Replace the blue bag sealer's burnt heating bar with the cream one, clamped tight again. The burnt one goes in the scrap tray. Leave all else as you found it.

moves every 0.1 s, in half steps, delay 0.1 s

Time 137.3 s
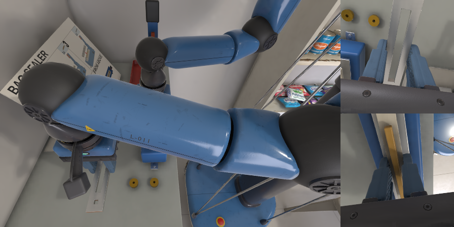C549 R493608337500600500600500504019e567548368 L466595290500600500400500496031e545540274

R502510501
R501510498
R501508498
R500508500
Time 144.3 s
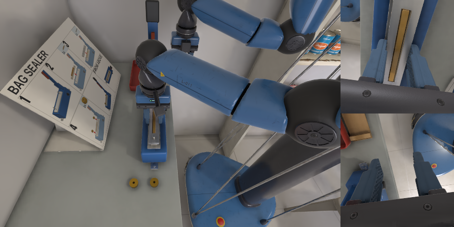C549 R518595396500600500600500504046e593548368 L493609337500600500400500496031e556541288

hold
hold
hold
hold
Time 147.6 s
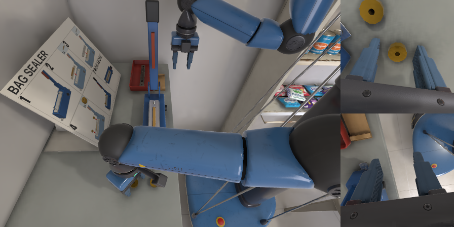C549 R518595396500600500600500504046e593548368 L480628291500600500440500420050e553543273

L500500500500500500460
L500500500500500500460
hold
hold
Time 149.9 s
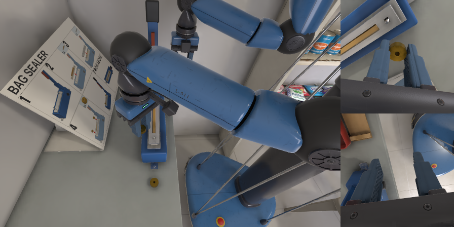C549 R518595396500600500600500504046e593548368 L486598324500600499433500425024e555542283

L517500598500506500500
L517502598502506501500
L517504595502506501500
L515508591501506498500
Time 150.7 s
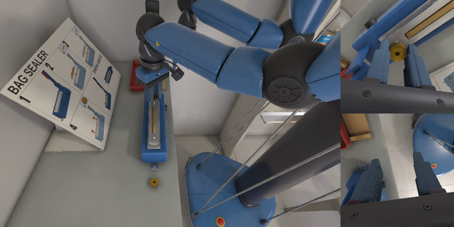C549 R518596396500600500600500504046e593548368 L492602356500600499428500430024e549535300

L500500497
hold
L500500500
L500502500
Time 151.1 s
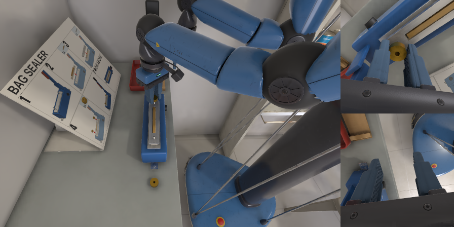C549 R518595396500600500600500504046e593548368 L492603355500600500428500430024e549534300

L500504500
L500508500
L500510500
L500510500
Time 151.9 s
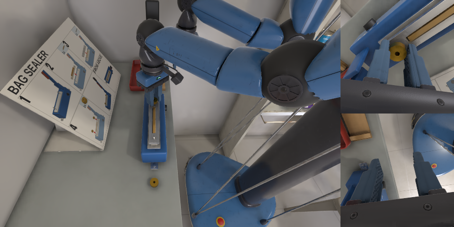C549 R518595396500600500600500504046e593548368 L492605355500600500428500430024e548534300

L500502500499540502500
L500502500500580500500
L500502500500594500500
L498502499502596501500
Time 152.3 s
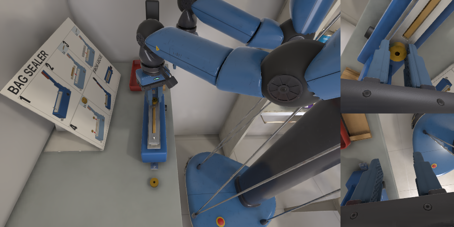C549 R518595396500600500600500504046e593548368 L492605355500600500407500462024e548534301

L498502499500598500500
L498502499500598500500
L498502499500596500500
L498502499500590500514
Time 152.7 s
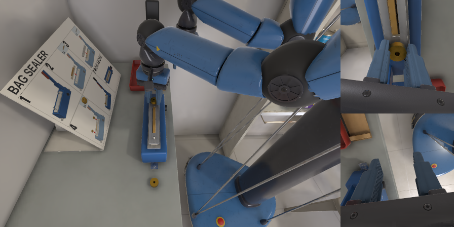C549 R518595396500600500600500504046e593548368 L492606355500600500406500534024e548534300

L498502499500556500507
L498502499500520500500
hold
L500500500502498501500
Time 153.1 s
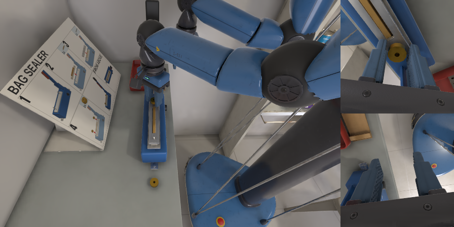C549 R518596396500600500600500504046e593548368 L492606355500600500423500563031e548534300

L500496500507486501500
L503496500510470501500
L501498498507440498500
L500498500504414495500
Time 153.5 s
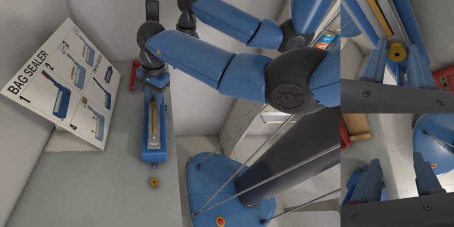C549 R518595396500600500600500504046e593548368 L492605355500600505409498542031e550536298

L499498502501402496500
L500500500500400494500
L502500501500400494500
L500500500500398494500
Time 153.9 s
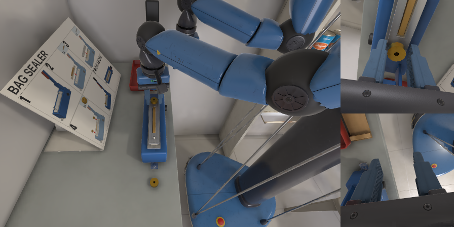C549 R518596396500600500600500504046e593548368 L492605355500600505405501468031e550536298

L500500500501398496500
L500500500501400496500
L501500498502400494500
L500498500502400494500
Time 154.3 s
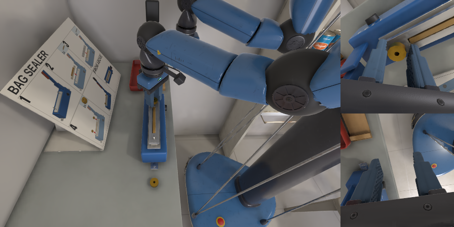C549 R518595396500600500600500504046e593548368 L492605355500600506455505411031e550536298

L500500500500400494500
L500500500500398494500
L500500500500398494500
L500498500501406496500
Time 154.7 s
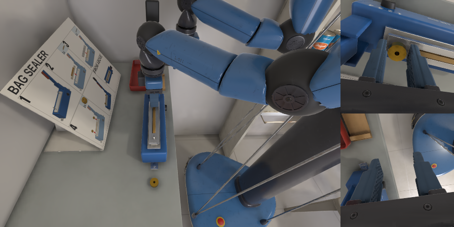C549 R518596396500600500600500504046e593548368 L492605355500600505521505402031e550536298

L502498501501442498500
hold
hold
L500500500500500500468
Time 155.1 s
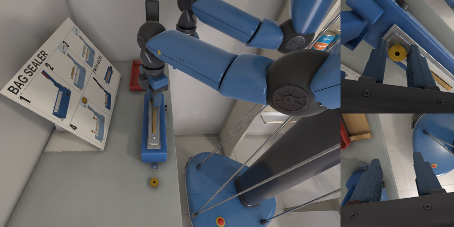C549 R518595396500600500600500504046e593548368 L492605355499600505554505416031e550536298

hold
hold
hold
hold
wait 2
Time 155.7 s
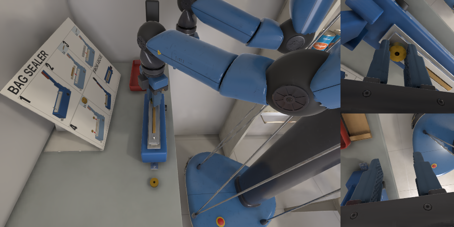C549 R518595396500600500600500504046e593548368 L492605355499600505554505416024e550536298

hold
L500500500502546501500
L500500500500590503500
L500500500500604506500
L500500500501606508500
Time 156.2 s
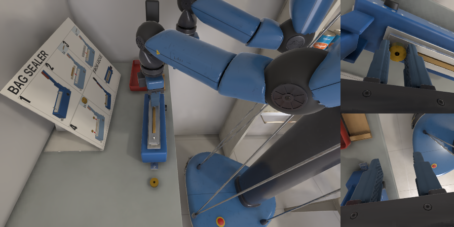C549 R518596396500600500600500504046e593548368 L492605355501600505513505401024e550536298

L500500500502606507500
L500500500502606507500
L500500500500606506500
L500500500500606506500
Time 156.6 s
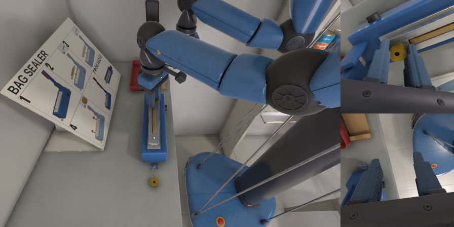C549 R518596396500600500600500504046e593548368 L492605355499600505437504422024e550536298

L500500500500606506500
L500500500500606506500
L500500500499606507500
L500500500499606507500
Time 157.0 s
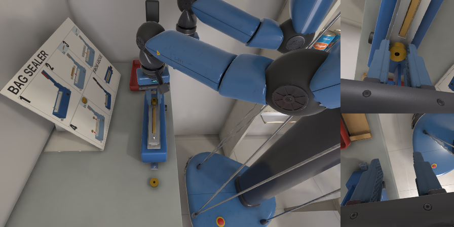C549 R518596396500600500600500504046e593548368 L492605355500600506400501492024e550536298

L500500500499606507500
L500500500499604507500
L500500500501606508500
L500500500501606508500
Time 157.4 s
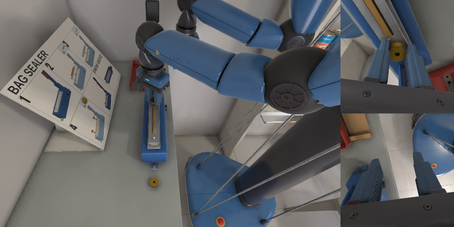C549 R518596396500600500600500504046e593548368 L492606355501600505432497574024e549535298

L500500500501606508500
L500500500502598507515
L500500500503562505508
hold
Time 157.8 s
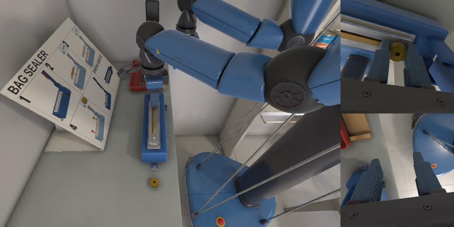C549 R518596396500600500600500504046e593548368 L492606355501600504490496599024e549535299

hold
L500500500503492500500
L500498500501454498500
L500498500501414496500
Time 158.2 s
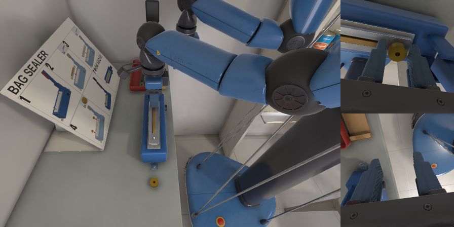C549 R518595396500600500600500504046e593548368 L492606355500600505487495599032e550536298

L500500500501398496500
L500500500500396494500
L500500500500394494500
L500500500501394496500
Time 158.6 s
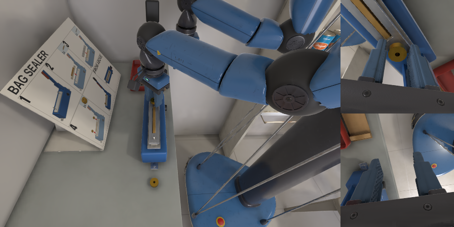C549 R518596396500600500600500504046e593548368 L492606355500600505421497562032e550536298

L500500500502394494500
L500498500501394493500
L500498500500394494500
L500500500500396494500
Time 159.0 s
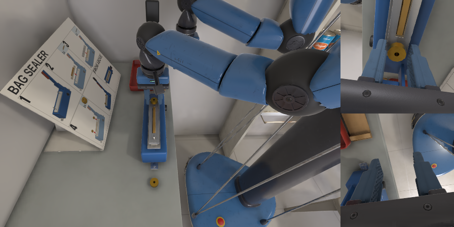C549 R518595396500600500600500504046e593548368 L492605355500600505403501475032e550536298

L500500500500396494500
L500500500501394496500
L500500500501394496500
L500500500501394493500
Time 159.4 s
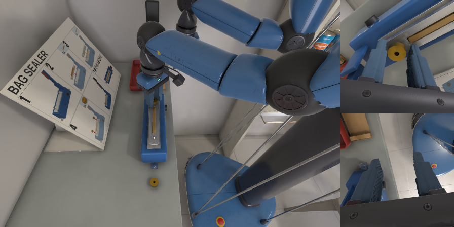C549 R518596396500600500600500504046e593548368 L492606355499600505442504419032e550536298

L500498500501394493500
L500498500501394496500
L500500500501394496500
L503500500501402496500
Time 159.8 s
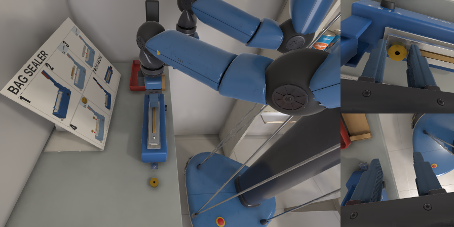C549 R518596396500600500600500504046e593548368 L492605355499600505519505402032e550536298

L501500498501440496500
L500500500500480497500
hold
L500498500500500500468
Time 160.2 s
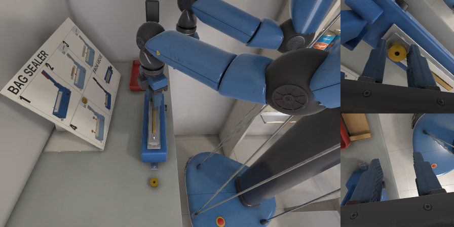C549 R518595396500600500600500504046e593548368 L492606355500600505554504416032e550536298

hold
hold
hold
hold
hold
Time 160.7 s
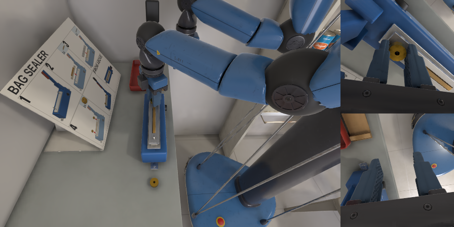C549 R518595396500600500600500504046e593548368 L492605355500600505554504416024e550536298

hold
hold
L500500500500544503500
L500500500500590506500
L500500500500606506500
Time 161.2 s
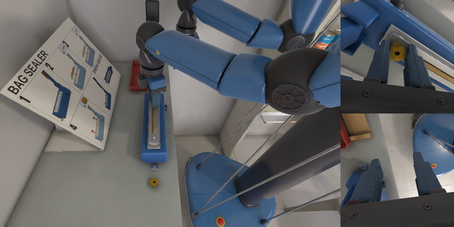C549 R518596396500600500600500504046e593548368 L492605355500600505523505403024e550536298

L500500500502606507500
L500500500502606507500
L500500500502606507500
L500500500502606507500
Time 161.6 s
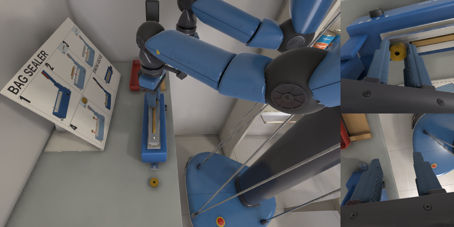C549 R518596396500600500600500504046e593548368 L492605355500600505454504411024e550536298

L500500500500606506500
L500500500500604506500
L500500500499604507500
L498500499499606507500
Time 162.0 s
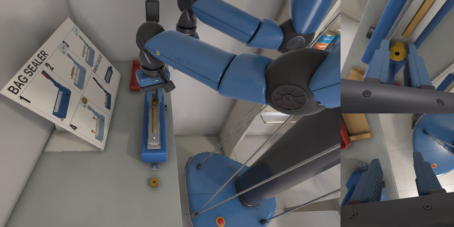C549 R518596396500600500600500504046e593548368 L492606356500600506404502472024e550536298

L498500499499606507500
L498500499499606507500
L498500499501606508500
L498500499501606508500
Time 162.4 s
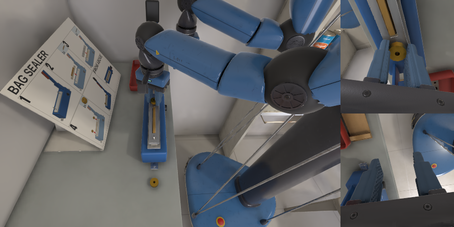C549 R518596396500600500600500504046e593548368 L492606356501600505413499550024e549535298

L498500499501606508500
L498500499502606510500
L498500499502598510514
L497500500502560507508
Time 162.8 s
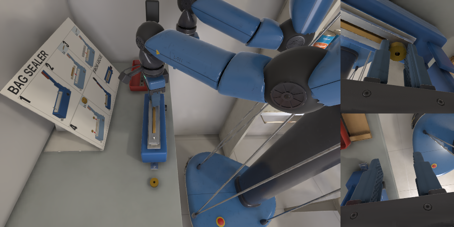C549 R518596396500600500600500504046e593548368 L492606355501600504476496597024e549535298

L497500500503522503500
hold
L500500500502492501500
L502500501501454498500
